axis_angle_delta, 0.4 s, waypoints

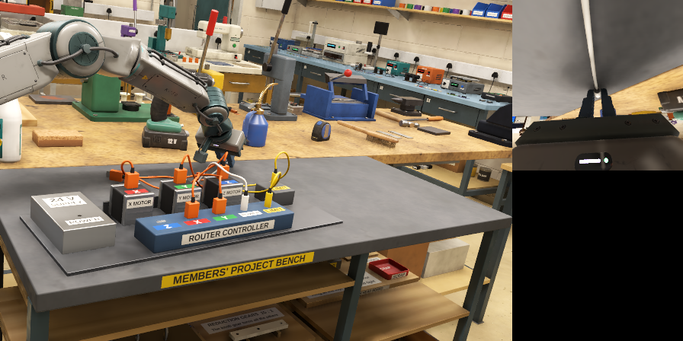R 852 260 18, 56 41 -72, -60 80 0, 12. Base. Camera 110 -858 398, 58 77 -28, 82 -56 15

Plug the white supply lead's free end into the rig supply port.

position: 0.0 0.0 0.4; rotation: -0.50 -0.86 -0.06 0.5; gripper: 0.0
base: 0.0 0.0 0.0
